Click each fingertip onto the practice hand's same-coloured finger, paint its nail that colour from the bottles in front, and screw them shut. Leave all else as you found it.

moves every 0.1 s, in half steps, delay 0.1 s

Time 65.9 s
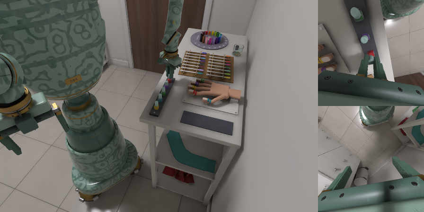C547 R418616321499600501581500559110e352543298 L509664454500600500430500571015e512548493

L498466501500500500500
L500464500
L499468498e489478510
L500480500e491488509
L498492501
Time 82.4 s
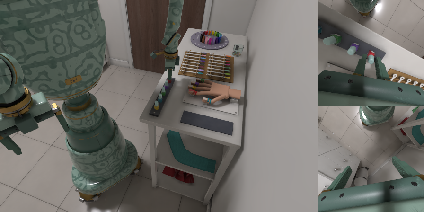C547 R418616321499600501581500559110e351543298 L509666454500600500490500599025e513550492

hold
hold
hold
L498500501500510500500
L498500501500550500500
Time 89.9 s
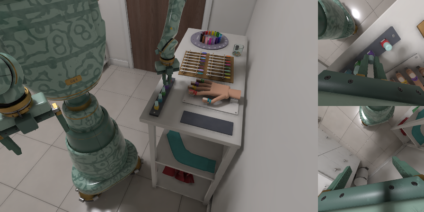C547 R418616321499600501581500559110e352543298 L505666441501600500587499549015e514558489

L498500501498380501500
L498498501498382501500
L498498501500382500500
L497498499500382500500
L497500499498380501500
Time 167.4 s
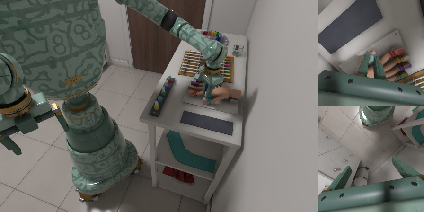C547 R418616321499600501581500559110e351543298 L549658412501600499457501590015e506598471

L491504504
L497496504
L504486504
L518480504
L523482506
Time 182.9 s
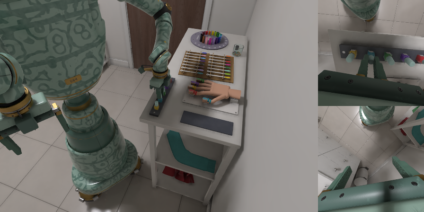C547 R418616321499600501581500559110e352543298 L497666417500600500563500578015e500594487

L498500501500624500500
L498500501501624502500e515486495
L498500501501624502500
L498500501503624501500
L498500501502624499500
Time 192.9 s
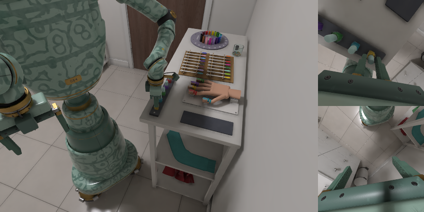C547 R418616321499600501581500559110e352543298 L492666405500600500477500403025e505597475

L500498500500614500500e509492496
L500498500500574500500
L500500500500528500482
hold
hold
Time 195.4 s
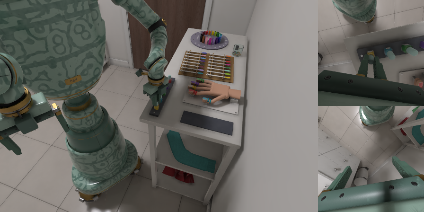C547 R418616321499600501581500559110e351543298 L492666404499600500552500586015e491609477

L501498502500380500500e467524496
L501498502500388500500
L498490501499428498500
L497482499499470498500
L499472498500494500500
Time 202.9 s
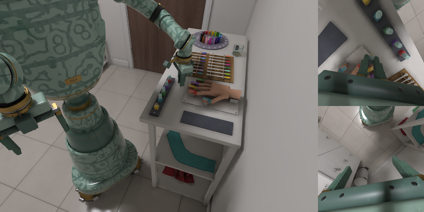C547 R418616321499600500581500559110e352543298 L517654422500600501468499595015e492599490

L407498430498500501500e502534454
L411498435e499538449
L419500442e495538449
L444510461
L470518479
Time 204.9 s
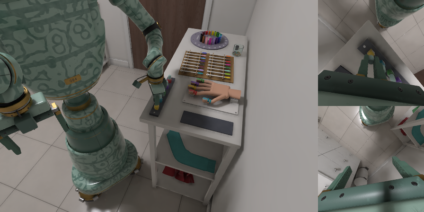C547 R418616321499600501581500559110e352543298 L492666404500600500490500600015e488611477

L500504500500618500500e528478502
L500504500500620500500
L500504500502620499500
L500504500500620500500e523484497
L500504500500618500500
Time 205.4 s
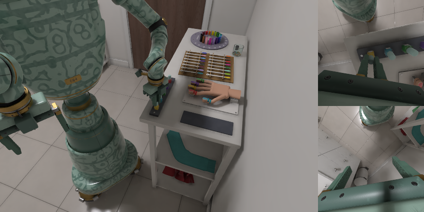C547 R418616321499600500581500559110e352543298 L492666404500600500582500557015e496606477

L500504500500618500500
L500504500500620500500
L500504500500620500500e513488496
L499504498500620500500
L499504498500620500500
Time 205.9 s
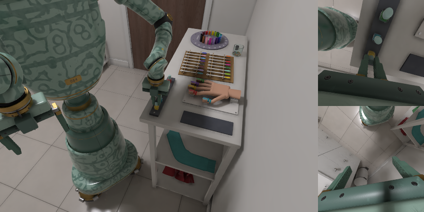C547 R418615321499600500581500559110e352543298 L492666405500600500590500456015e501601476

L497504499500620500500
L497504499500618500500
L497504499500618500500e510492497
L497504499500620500500
L498504501500620500500
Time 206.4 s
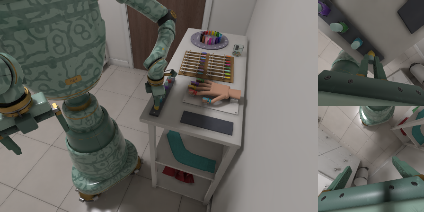C547 R418616321499600501581500559110e352543298 L492666404500600500504500400015e505598474

L498504501501620502500
L498504501501620502500e507492496
L498504501501620502500
L498504501500620500500
L498504501500620500500
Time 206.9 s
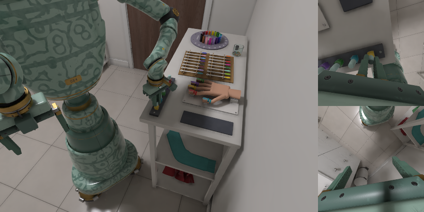C547 R418615321499600500581500559110e351543298 L492666404500600500414500449015e508595473

L498504501501618502500
L498504501501618502500
L498504501501612502500e503496496
L498504501500572500500
L498504501500528500500
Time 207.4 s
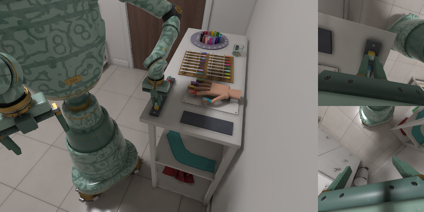C547 R418615321499600501581500559110e352543298 L492666404500600500411500546015e510592472

hold
hold
L498504501500500500510
hold
hold
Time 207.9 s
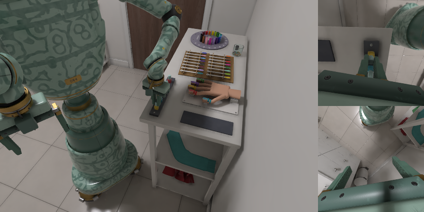C547 R418616321499600501581500559110e352543298 L492667404500600500414500551025e509593472

hold
L500498500500492500500
L500498500500450500500
L500498500500406500500
L500498500500382500500
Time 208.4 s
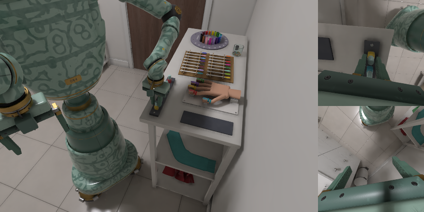C547 R418616321499600501581500559110e352543298 L492667404500600500404500529025e509593473

L501496502500378500500
L499498503500376500500
L500498500500376500500e487514506
L500500500500376500500
L500498500499376498500
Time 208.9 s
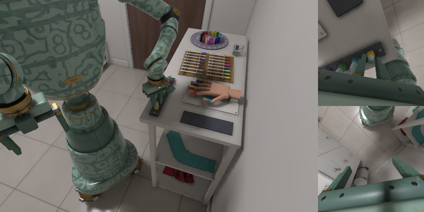C547 R418616321499600501581500559110e352543298 L492666404500600500431500428025e506596474

L501498502499376498500
L500500500500376500500
L498500501500376500500e482518504
L498500501500376500500
L498500501500376500500
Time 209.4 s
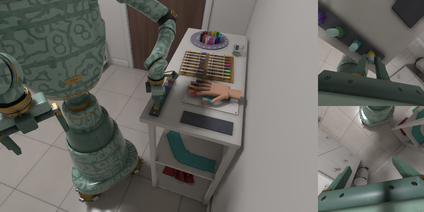C547 R418616321499600501581500559110e352543298 L492666404500600500535500406025e503599475

L500500500500378500500
L500500500499378498500
L501500502499376498500e478518504
L500498500500376500500
L498500501500376500500
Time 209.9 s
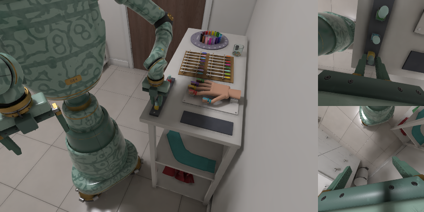C547 R418616321499600501581500559110e352543298 L492666405500600500599500489025e498603476

L500500500500376500500
L500500500500376500500e475522504
L500498500499376498500
L498500501499386498500
L500500500500426500500
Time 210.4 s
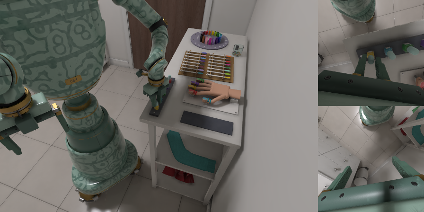C547 R418616321499600501581500559110e352543298 L492666405500600500563500578025e494607477

L500500500500470500482
L500498500
hold
hold
L500500500500510500500
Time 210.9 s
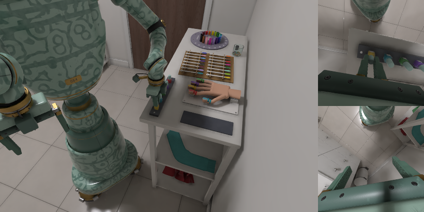C547 R418616321499600501581500559110e352543298 L492666404500600500534500594015e492609477

L500500500500550500500e507494501
L500500500500594500500
L498500501501618502500
L498500501501624502500e523482497
L498500501501624502500
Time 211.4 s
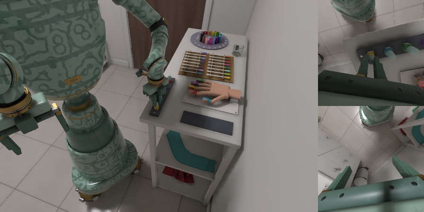C547 R418616321499600501581500559110e352543298 L492666404500600500585500553015e496605477

L498500501500624500500
L498500501500624500500
L500500500502624499500e518486496
L500500500503622501500
L501500502501622502500
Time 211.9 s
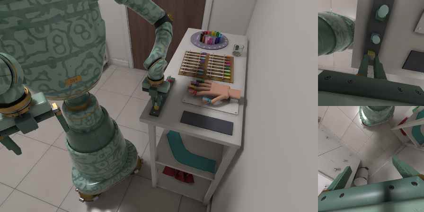C547 R418616321499600501581500559110e352543298 L492667404500600500585500447015e502601475

L501500502500624500500
L501500502500624500500e510490497
L501500502502624499500
L501500502502624499500
L501500502500624500500
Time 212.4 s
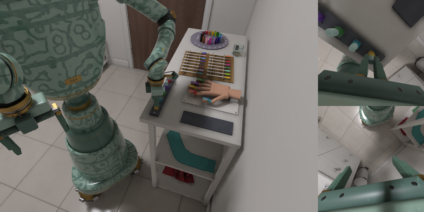C547 R418616321499600501581500559110e352543298 L492667404500600500490500401015e505597474

L500500500500624500500
L500500500500624500500
L500500500500624500500e507494496
L500500500500624500500
L500500500499624498500
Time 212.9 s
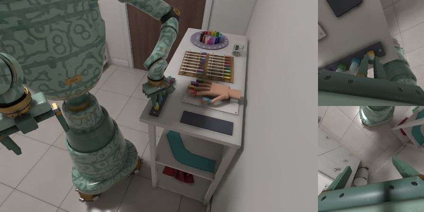C547 R418616321499600501581500559110e352543298 L492667405499600500406499465015e508594473

L500500500499624498500
L500502500500620500500
L500502500502580499500
hold
hold
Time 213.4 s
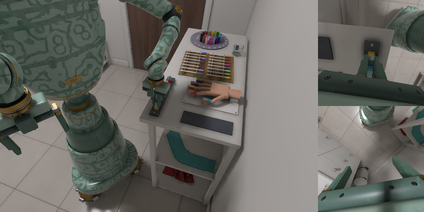C547 R418616321499600501581500559110e352543298 L492667404500600500413500549015e510592472

L501500502500504500500
hold
L501500502500504500510
hold
L500498500
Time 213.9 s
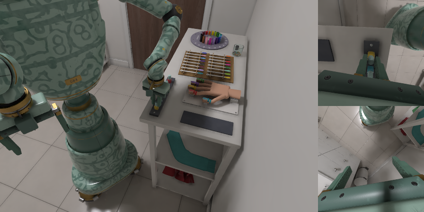C547 R418616321499600501581500559110e351543298 L492667404500600500413500550025e510592472

L498484501
L497464499500500500525
L500440500500500500500
L500424500
L500418500
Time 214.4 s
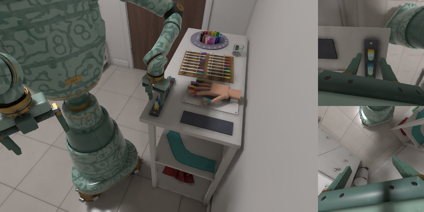C547 R418616321499600501581500559110e352543298 L492658405500600500414500551050e513587473

L500420500
L500434500
L500452500
L500474500
L500490500
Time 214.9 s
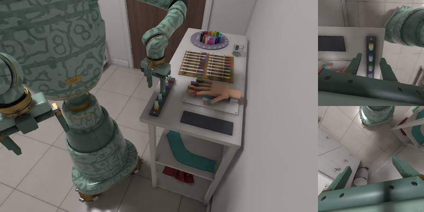C547 R418616321499600501581500559110e352543298 L492641405500600500414500551050e517580472

hold
hold
hold
hold
hold
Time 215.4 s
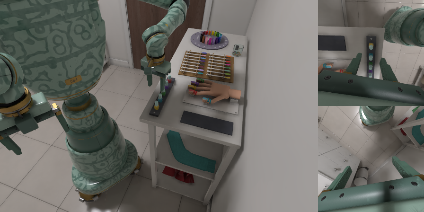C547 R418616321499600501581500559110e352543298 L492641405500600500414500551050e517580472

hold
hold
hold
hold
hold
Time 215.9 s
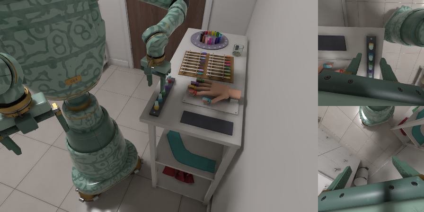C547 R418616321499600501581500559110e352543298 L492641405500600500414500551050e517580472

hold
hold
hold
hold
hold
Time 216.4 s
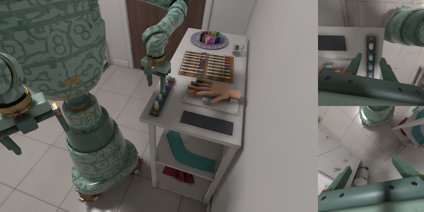C547 R418616321499600501581500559110e352543298 L492641405500600500414500551050e517580472

done
